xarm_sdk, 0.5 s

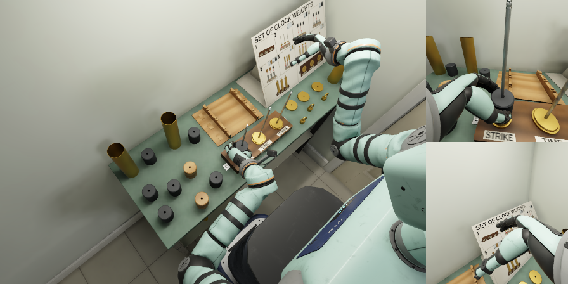R 468 -351 322, 63 44 -64, 57 -82 0, 81, tips 13 -10 103, 20 89 104, 6 90 106. L 398 -95 88, 31 -64 -70, -90 -44 1, 42, tips 12 -12 105, 19 -67 105, 6 -67 106. Base. Camera 186 235 866, 34 -31 -89, -65 -76 2
right.set_servo_cartesian([468.4, -351.1, 321.6, -179.8, -50.1, 34.9])
right.set_gripper_position(850)
right.move_thumb(12.5, -10.3, 103.3)
right.move_index(20.4, 89.2, 104.1)
right.move_middle(5.6, 89.7, 105.6)
left.set_servo_cartesian([397.7, -95.0, 88.3, 179.6, -45.2, -63.7])
left.set_gripper_position(447)
left.move_thumb(12.4, -11.9, 104.6)
left.move_index(19.3, -67.0, 105.5)
left.move_middle(6.0, -66.8, 105.7)
base.move(0.0, 0.0, 0.0)

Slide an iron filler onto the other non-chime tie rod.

right.set_servo_cartesian([468.5, -351.2, 321.5, -179.8, -50.1, 34.9])
right.move_thumb(13.3, -10.8, 103.8)
right.move_index(20.5, 89.2, 104.0)
right.move_middle(5.8, 89.6, 105.7)
left.set_servo_cartesian([396.2, -81.8, 92.8, 179.6, -45.1, -62.7])
left.set_gripper_position(626)
left.move_thumb(13.3, -2.4, 104.6)
left.move_index(20.3, -74.8, 105.6)
left.move_middle(5.2, -75.0, 105.8)
base.move(0.0, 0.1, 0.0)
